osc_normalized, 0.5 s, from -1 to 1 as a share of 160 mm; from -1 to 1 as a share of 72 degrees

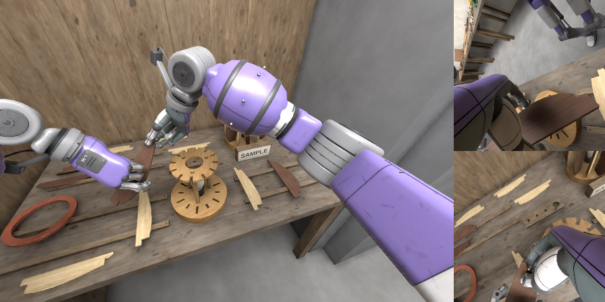R 506 171 292, -31 76 -58, 68 -25 -69, 1, tips 15 38 124, 24 55 125, 6 54 125, -10 41 58. L 453 214 233, 63 -18 -76, 56 78 28, 44, tips 15 -7 122, 15 -88 123, 6 -44 67, -10 -41 60. Base. Camera 147 -4 558, 77 -4 -64, -5 -100 0

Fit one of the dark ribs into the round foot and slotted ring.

[0.000, 0.000, 0.000, 0.000, 0.000, 0.000, 1.00, 0.000, 0.000, 0.000, 0.000, 0.000, 0.000, 0.000, 0.000, 0.000, 0.000, 0.005, -0.010, -0.043, 0.013, 0.057, 0.000, 0.000, 0.000, 0.03, 0.000, 0.014, 0.003, 0.000, -0.006, 0.000, 0.000, 0.006, 0.030, 0.000, -0.006, 0.019, 0.000, 0.000, 0.000]
